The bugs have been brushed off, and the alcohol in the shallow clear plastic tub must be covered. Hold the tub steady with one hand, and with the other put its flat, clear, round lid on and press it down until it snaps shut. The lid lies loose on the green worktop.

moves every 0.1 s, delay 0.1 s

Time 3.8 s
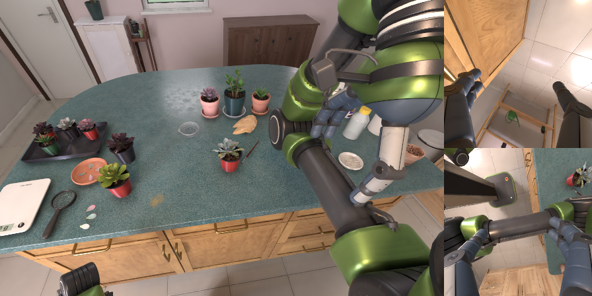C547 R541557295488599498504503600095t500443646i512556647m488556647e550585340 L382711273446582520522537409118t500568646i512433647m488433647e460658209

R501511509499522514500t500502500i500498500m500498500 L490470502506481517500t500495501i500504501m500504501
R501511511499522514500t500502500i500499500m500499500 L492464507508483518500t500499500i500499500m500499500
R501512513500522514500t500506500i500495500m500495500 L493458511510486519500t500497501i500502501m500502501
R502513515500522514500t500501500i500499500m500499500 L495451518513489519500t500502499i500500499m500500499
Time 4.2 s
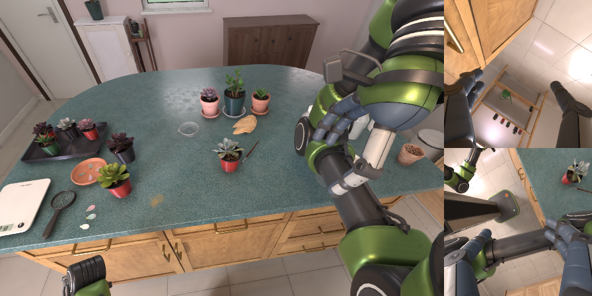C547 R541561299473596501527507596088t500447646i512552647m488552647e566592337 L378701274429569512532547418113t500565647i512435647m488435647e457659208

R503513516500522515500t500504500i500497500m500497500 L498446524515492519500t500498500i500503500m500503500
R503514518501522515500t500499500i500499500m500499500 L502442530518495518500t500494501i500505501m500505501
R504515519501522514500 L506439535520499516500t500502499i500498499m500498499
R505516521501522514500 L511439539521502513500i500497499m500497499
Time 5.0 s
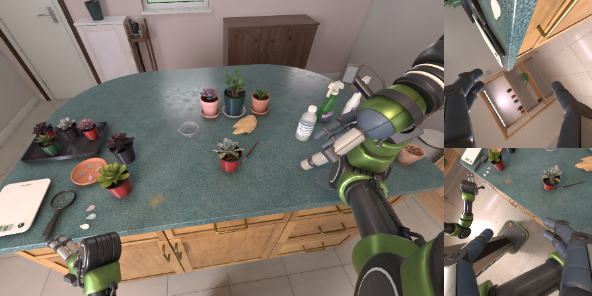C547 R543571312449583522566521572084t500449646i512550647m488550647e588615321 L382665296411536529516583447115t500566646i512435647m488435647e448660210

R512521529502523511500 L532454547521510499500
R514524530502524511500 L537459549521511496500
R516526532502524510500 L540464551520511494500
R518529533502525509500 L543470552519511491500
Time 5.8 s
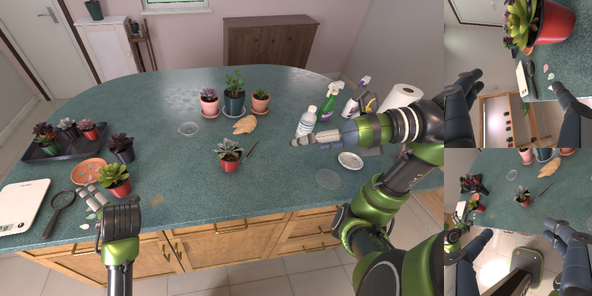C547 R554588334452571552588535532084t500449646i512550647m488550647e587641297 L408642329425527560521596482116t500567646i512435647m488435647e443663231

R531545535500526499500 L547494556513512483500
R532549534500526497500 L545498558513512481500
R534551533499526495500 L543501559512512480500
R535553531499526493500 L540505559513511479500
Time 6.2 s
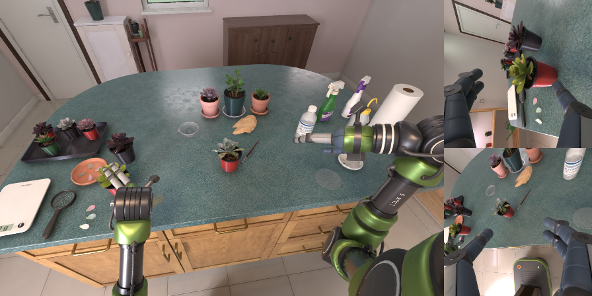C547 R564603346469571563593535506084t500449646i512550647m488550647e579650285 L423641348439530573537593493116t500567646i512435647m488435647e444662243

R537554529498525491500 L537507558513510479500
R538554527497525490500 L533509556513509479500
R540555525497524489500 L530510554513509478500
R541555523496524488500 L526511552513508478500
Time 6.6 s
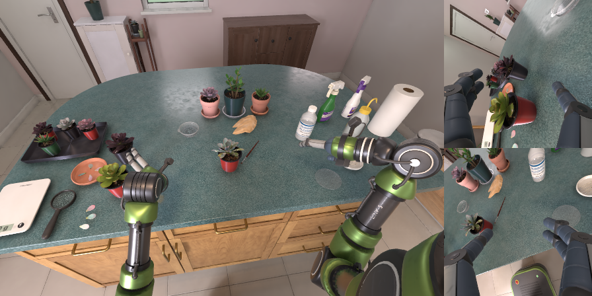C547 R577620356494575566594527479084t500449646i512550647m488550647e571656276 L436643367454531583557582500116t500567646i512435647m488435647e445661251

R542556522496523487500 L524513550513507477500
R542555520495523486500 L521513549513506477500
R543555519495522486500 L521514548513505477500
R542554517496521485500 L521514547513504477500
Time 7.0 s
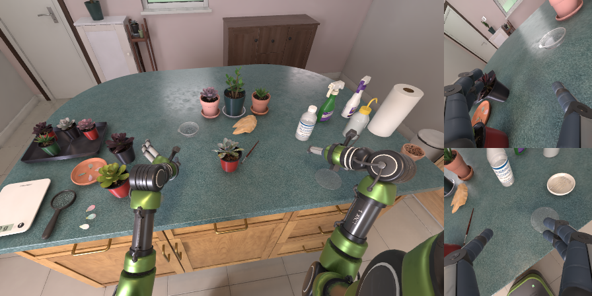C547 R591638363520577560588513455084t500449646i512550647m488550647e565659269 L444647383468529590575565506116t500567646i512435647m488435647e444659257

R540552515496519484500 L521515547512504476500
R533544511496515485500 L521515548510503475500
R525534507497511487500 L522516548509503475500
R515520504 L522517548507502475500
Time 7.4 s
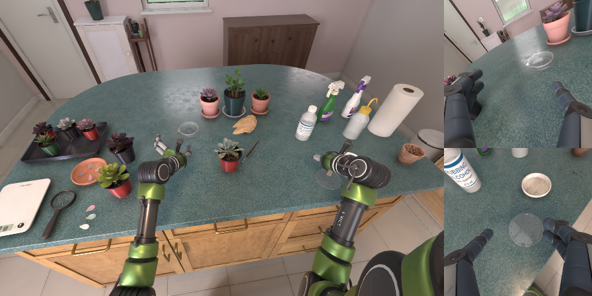C547 R603653367541576551579498439084t500449646i512550647m488550647e562660265 L451650397478525594588546509116t500567646i512435647m488435647e444658261

L522517546506500476500
L518515538504499479500
R500500499500501499500 L513513529502498483500
L507508517
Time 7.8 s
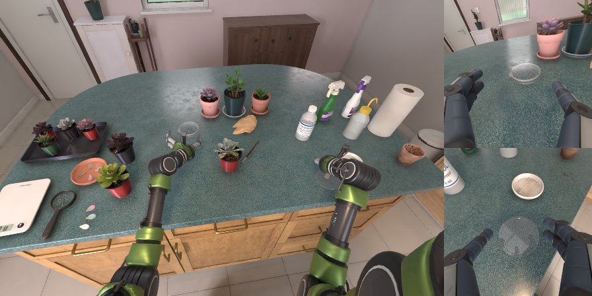C547 R608658368549573547575492435084t500449646i512550647m488550647e561661264 L460656413485523596598518511116t500567646i512435647m488435647e446653273

L503504508
hold
hold
hold
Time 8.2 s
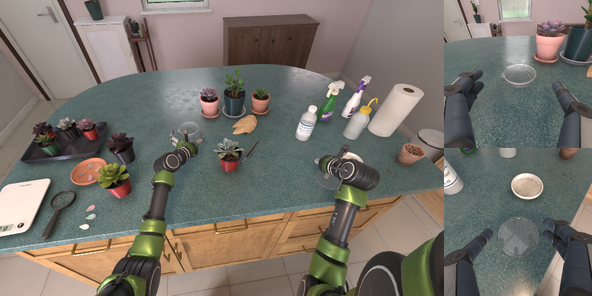C547 R608659368550573547575491434084t500449646i512550647m488550647e560661264 L461658417486524596599511512116t500567646i512435647m488435647e446652275

hold
hold
R499498499
L499499498
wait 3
R505503504 L499507503
R511509509 L499515509501501499500
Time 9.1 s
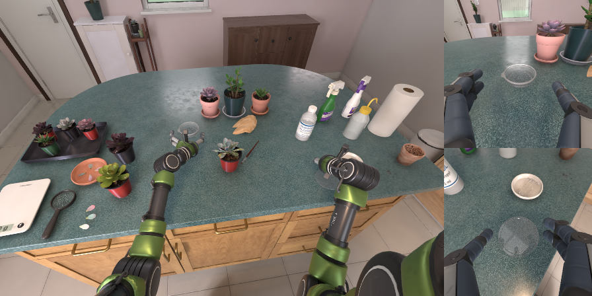C547 R608658368550573547575491434084t500449646i512550647m488550647e560661264 L461658417486524596599512511116t500567646i512435647m488435647e446652275

R519518516500501501500 L498526519
R524525520 L497531528
R522529519 L496530534
R517528514 L496524536500501500500
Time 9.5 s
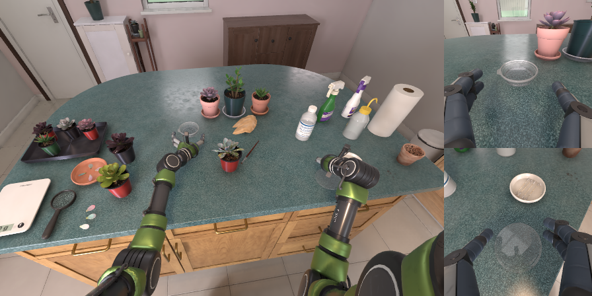C547 R614664373550574546574492434084t500449646i512550647m488550647e562660267 L461666423487524596599511511116t500567646i512435647m488435647e446649280

R510523508 L495515531
R504517502 L495508526
R497510496 L496504521
R490505491 L497501517
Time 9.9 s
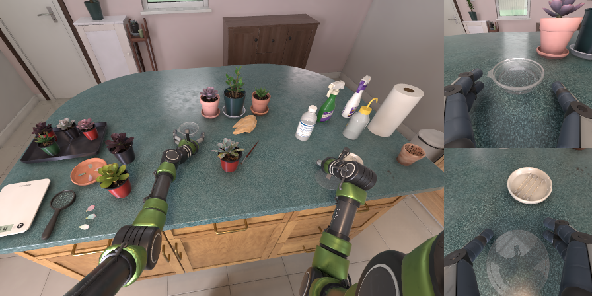C547 R617672376550574546574492434084t500449646i512550647m488550647e563660267 L460671433488523596599511510116t500567646i512435647m488435647e445641291

R483501487 L498499511
R476500486500499500500
R468500485500498500500 L499499501
R461500485500496500500
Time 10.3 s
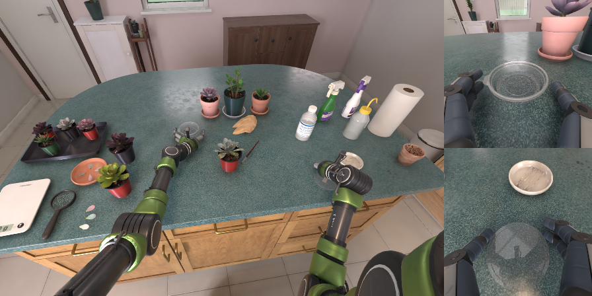C547 R611672372549573547575492434083t500449646i512550647m488550647e560661262 L459672437488524596599511510116t500567646i512435647m488435647e445635298

R458500484500495500500
R456500484499494500500
R456500483499493500500
R456500482499492500500
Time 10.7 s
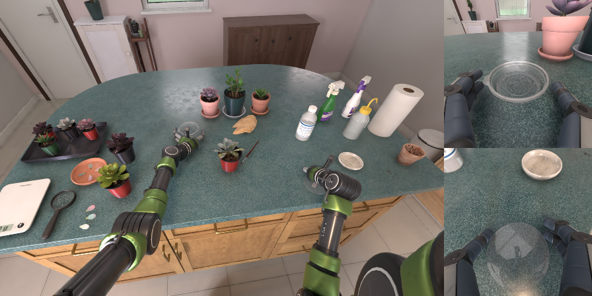C547 R598672368546573550578492438083t500449646i512550647m488550647e555662255 L459672437488524596599511510116t500567646i512435647m488435647e445635298

R457500481500491500500
R457500480500489500500
R458500480500486500500
R459499479500483500500
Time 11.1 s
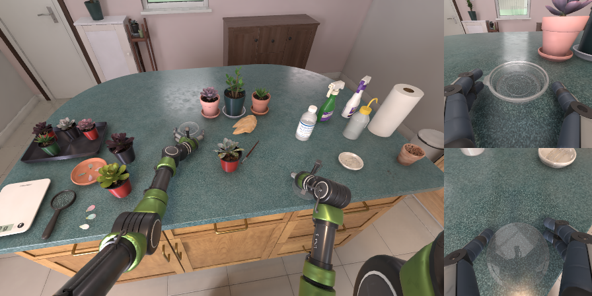C547 R584672362541573555585492447083t500449646i512550647m488550647e552663246 L459672437488524596599511510116t500567646i512435647m488435647e445635298

R462499479500480500500
R466499479500477500500t500500499
R472500481500475500500
R477499483500474500500
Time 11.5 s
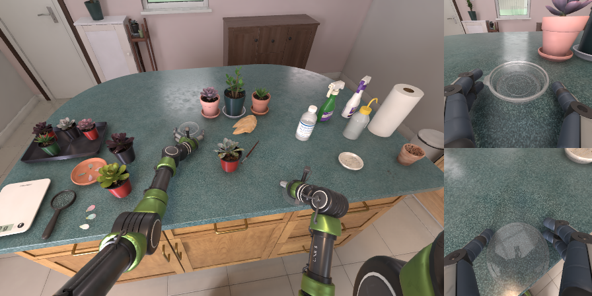C547 R572672356527573563595492468083t500449645i512550647m488550647e550662239 L459672438488524596599511510116t500567646i512435647m488435647e446635298

R482499485500474500500
R485499486500474500500t500500501
R488499487500474500500
R490499488500475500500
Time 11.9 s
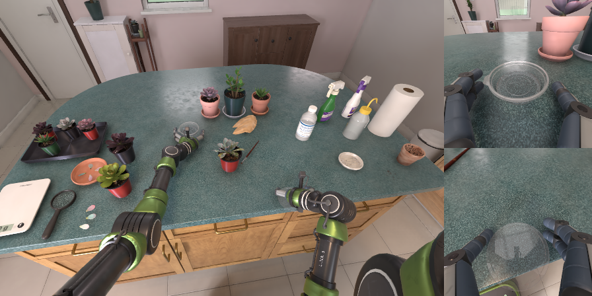C547 R567672352508573568600492497084t500449645i512550647m488550647e549662239 L459672438488524596599511510116t500567646i512435647m488435647e445635298

R491499487500477500500
R493499485500480500500
R495499484500486500500
R497499485
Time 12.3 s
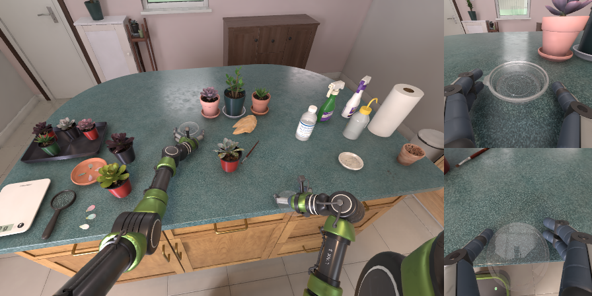C547 R564672349494573568598492518083t500449646i512550647m488550647e549662241 L459672438488524596599511510116t500567646i512435647m488435647e445635298

R499500489
hold
hold
hold
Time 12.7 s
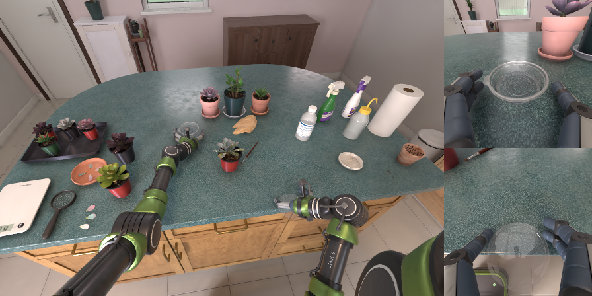C547 R564672346491573568597492522083t500449646i512550647m488550647e549662240 L459672438488524596599511510116t500567646i512435647m488435647e445635298

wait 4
R500500498 L500498498
hold
Rt500500499
hold
hold
hold
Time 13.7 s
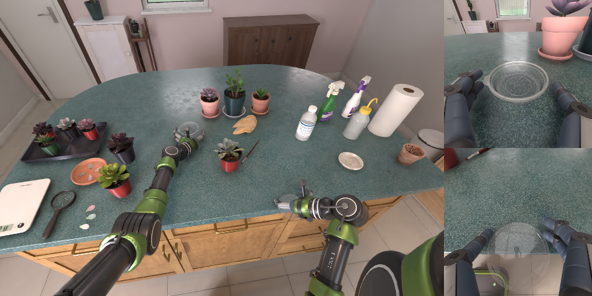C547 R564672345491573568597492522083t500449645i512550647m488550647e549662240 L459672437488524596599511510116t500567646i512435647m488435647e446635298

Lt500497500i500502501m500504500
Lt500491502i500500501m500507502
Rt500500501m500501500 Lt500491502m500507502
Lt500491501i500499500m500507501
Lt500494501i500498500m500507501
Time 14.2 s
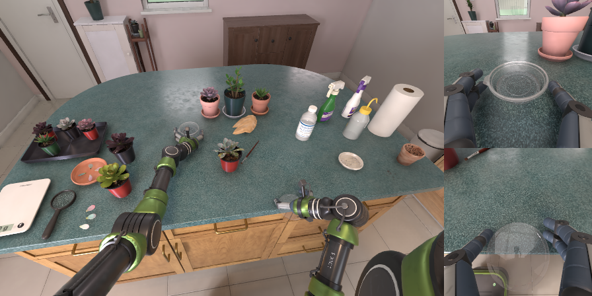C547 R564672345491573568597492522084t500449645i512550647m488550647e548662240 L459672437488524596599511510103t500558647i512434647m488442648e446635298

Lt500495500m500507501
Lt500495500i500498500m500507501
Li500498500m500507501
Lt500496500i500498500m500506501
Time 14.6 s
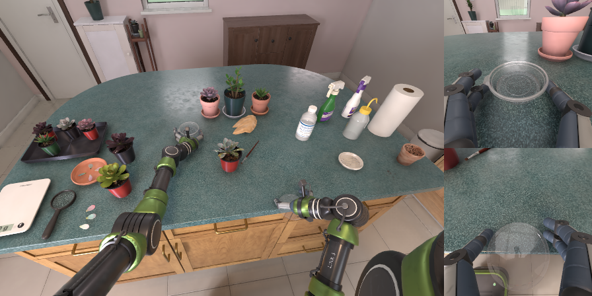C547 R564672345490573568597492522084t500449646i512550647m488550647e548662240 L459672437488524596599511510095t500553647i512432647m488449649e445635298

Lt500496500i500498500m500505500
Lt500497499i500497499
Lt500497499i500497499
Lm500503499
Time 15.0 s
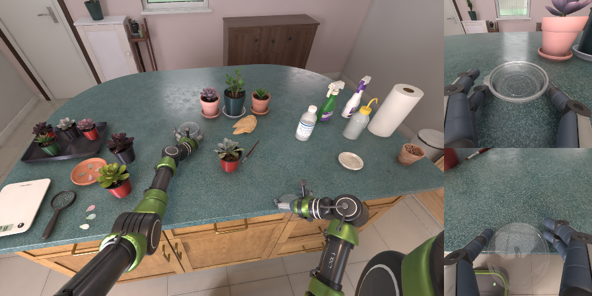C547 R564672345490573568597492522084t500449646i512550647m488550647e549662240 L459672437488524596599511510092t500550647i512429647m488453649e445635298

Lt500496499m500503500
R499497500t500490500i500509500m500509500 L498498496t500495499i500499500
R499493500t500481499i500515500m500515500 L496498490i500499500
R500490497t500479498 L494499481t500497500i500499500m500504500
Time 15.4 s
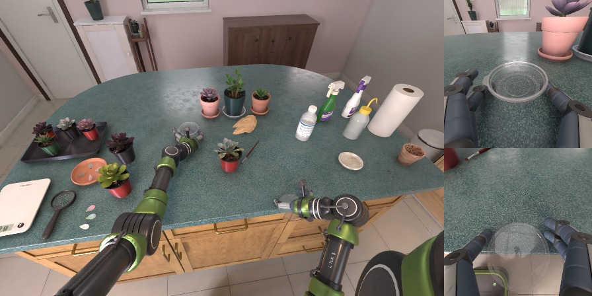C547 R564672345490573568597492522092t500444646i512554647m488555647e549662240 L459672437488524596599511510091t500547646i512427646m488452649e445635298

R501490489t500491499 L491499472i500498500m500505500
R503493481t500501500 L488499464
R503497473t500504501 L486499459
R504502473 L485499456
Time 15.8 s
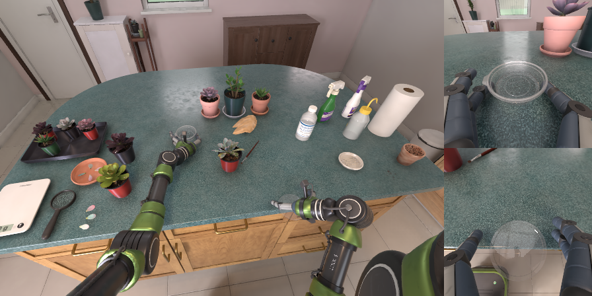C547 R564670341491573568597492522114t500433645i512564647m488565647e547662238 L456672427488524596599511510092t500547646i512425646m488452649e444645285

R503507476 L485499456
R502511484500500501500 L485499456
R501513491 L485499456
R500511496 L485500456
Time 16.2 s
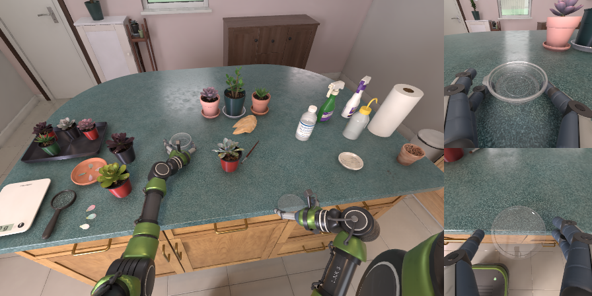C547 R565673335490573568597493522114t500434646i512564647m488565647e543661234 L451672414488524596599511510092t500547646i512425646m488452649e442654272

L485500456
L486500456
L485500455
L486500456
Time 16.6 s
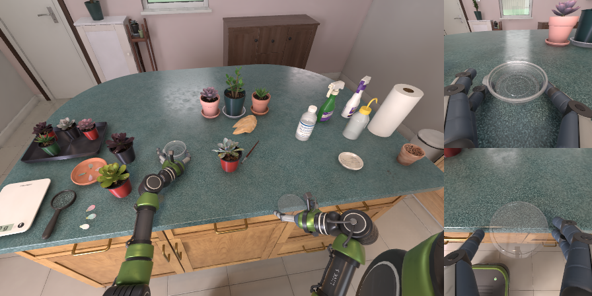C547 R565674335490573568597493522114t500434646i512564647m488565647e543661233 L446672400488524596599511510092t500547646i512425646m488452649e441659258

L486500458
L488500463
L490500470
L493499478
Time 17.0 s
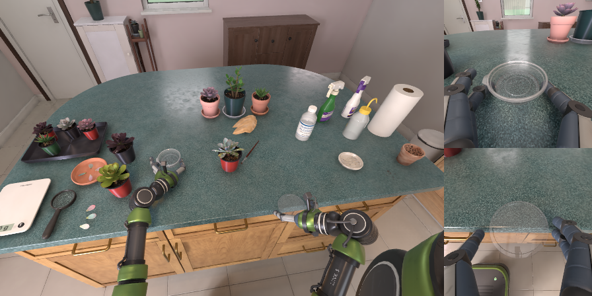C547 R565674335490573568597493522114t500434646i512564647m488565647e543661233 L442672388488524596599511510092t500547646i512425646m488452649e441661246

hold
hold
hold
hold
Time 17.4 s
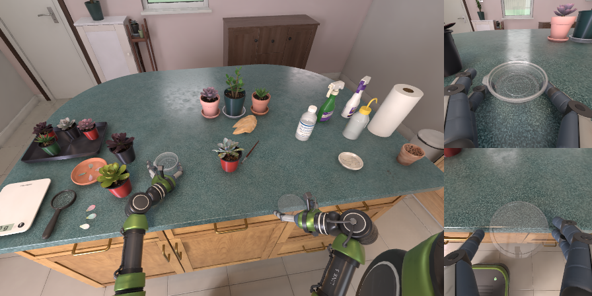C547 R565674335490573568597493522114t500434646i512564647m488565647e543661233 L441672385488524596599511510092t500547646i512425646m488452649e441662244

hold
hold
L500500499
hold
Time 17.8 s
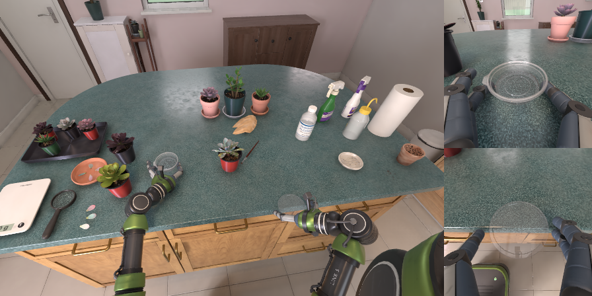C547 R565674335490573568597493522114t500434646i512564647m488565647e543661233 L441672385488524596599511510092t500547646i512425646m488452649e441662244

hold
Rt500504500i500497500m500497500
Rt500512500i500489500m500489500
Ri500489500m500489500
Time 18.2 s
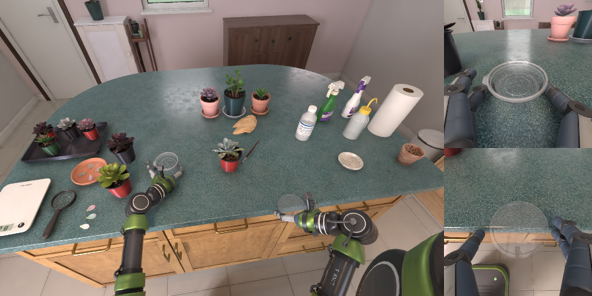C547 R565674335490573568597493522110t500436646i512563647m488563647e543661233 L441672385488524596599511510092t500547646i512425646m488452649e441662244

Rt500511500i500489500m500489500
Rt500499500i500501500m500501500 L500500500
Rt500503500i500501500m500498500
Rt500504501i500500501m500495501
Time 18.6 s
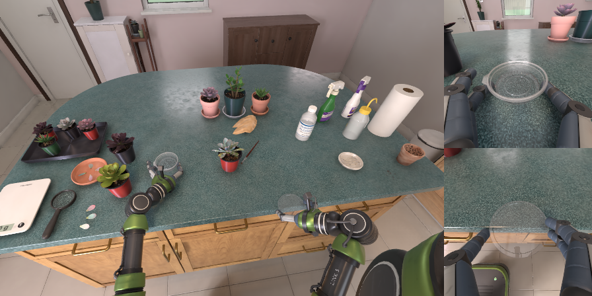C547 R565674335490573568597493522096t500443646i512554647m488558647e543661233 L441672385488524596599511510092t500547646i512425646m488453649e441662244

Ri500498500m500495501
Rt500506501i500496500m500493501
Rt500505500
hold
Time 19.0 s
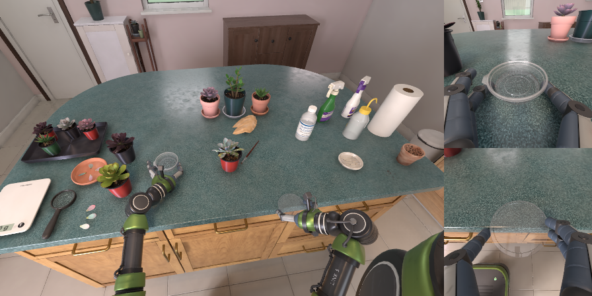C547 R565674335490573568597493522092t500445646i512551647m488558647e543661233 L441672385488524596599511510091t500547646i512425646m488453649e441662244

Rm500492501
Rt500505500i500499500m500491501
R497497501500499500500
R491493505500497500500
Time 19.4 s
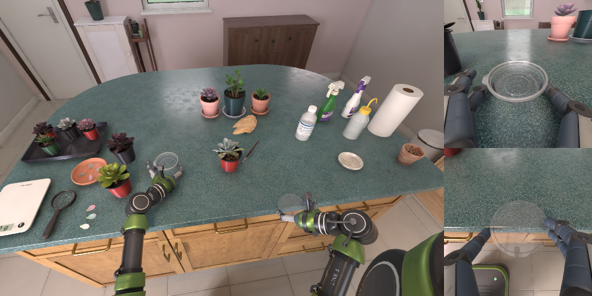C547 R565674335490573568597493522091t500445645i512551647m488558647e543661233 L441672385488524596599511510091t500547646i512425646m488453649e441662244

R481486511500495500500
R469479516501492500500
R458474519501489500500
R448471520501486501500
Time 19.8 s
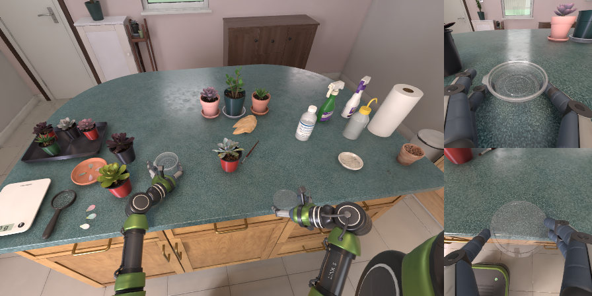C547 R559670339487573567596492527091t500446645i512550647m488558647e545662235 L441672385488524596599511510091t500547646i512425646m488453649e441662244

R441471518501484501500
R435473515501483501500
R432476511501483501500
R430479508500483501500
